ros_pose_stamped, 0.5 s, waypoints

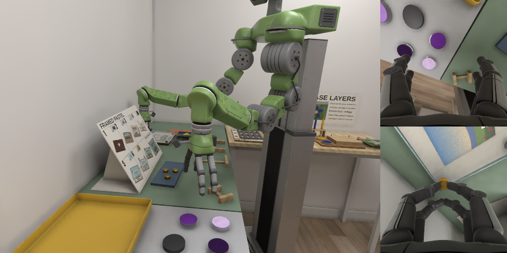R 612 -345 54, 5 5 -100, -68 73 0, 9, tips 18 -11 144, 18 14 145, -18 5 142, -18 -5 142. L 410 394 139, 0 0 -100, 17 -98 0, 126, tips 18 74 147, 18 -74 147, -18 -74 147, -18 74 147. Base. Camera 549 1036 478, -16 -95 -26, -99 15 4
right_pose: {position: {x: 0.6117, y: -0.3448, z: 0.0541}, orientation: {x: -0.367, y: 0.930, z: 0.011, w: 0.034}}
right_gripper: {position: 0.0095}
right_thumb: {thumb_x: 0.0183, thumb_y: -0.0112, thumb_z: 0.1442}
right_index: {index_x: 0.0184, index_y: 0.0142, index_z: 0.1451}
right_middle: {middle_x: -0.0184, middle_y: 0.0050, middle_z: 0.1423}
right_ring: {ring_x: -0.0184, ring_y: -0.0050, ring_z: 0.1420}
left_pose: {position: {x: 0.4098, y: 0.3940, z: 0.1391}, orientation: {x: -0.996, y: -0.087, z: -0.002, w: 0.000}}
left_gripper: {position: 0.1261}
left_thumb: {thumb_x: 0.0184, thumb_y: 0.0740, thumb_z: 0.1466}
left_index: {index_x: 0.0184, index_y: -0.0741, index_z: 0.1465}
left_middle: {middle_x: -0.0184, middle_y: -0.0741, middle_z: 0.1465}
left_ring: {ring_x: -0.0184, ring_y: 0.0741, ring_z: 0.1465}
base: {forward: 0.0000, left: 0.0000, turn_left: 0.000}

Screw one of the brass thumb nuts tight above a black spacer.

right_pose: {position: {x: 0.6145, y: -0.3637, z: 0.0446}, orientation: {x: 0.218, y: 0.975, z: -0.007, w: 0.036}}
right_gripper: {position: 0.0000}
right_thumb: {thumb_x: 0.0182, thumb_y: 0.0079, thumb_z: 0.1343}
right_index: {index_x: 0.0184, index_y: -0.0187, index_z: 0.1270}
right_middle: {middle_x: -0.0184, middle_y: -0.0174, middle_z: 0.1289}
right_ring: {ring_x: -0.0184, ring_y: 0.0172, ring_z: 0.1286}
left_pose: {position: {x: 0.4111, y: 0.3935, z: 0.1389}, orientation: {x: -0.996, y: -0.087, z: -0.001, w: 0.001}}
base: {forward: 0.0001, left: -0.0001, turn_left: 0.000}
